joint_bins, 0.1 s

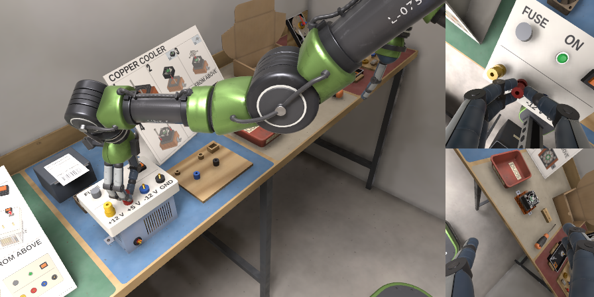R joints -14 -3 117 20 -113 31, 491 -79 217, 57 14 -81, 80 -30 51, 126, tips 0 -75 146, 12 74 147, -12 74 147. L joints 42 38 49 26 -90 84, 537 612 144, -14 19 -97, 58 -78 -23, 7, tips 0 14 144, 12 -12 146, -12 -10 146. Torso joints 826. Base. Camera -64 722 703, 66 -41 -63, -57 -82 -7

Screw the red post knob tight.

128 128 128 128 128 128 255 128 128 128 128 128 128 128 128 128 127 131 123 116 115 88 0 128 128 128 128 128 128 128 128 128 128 128 128 128
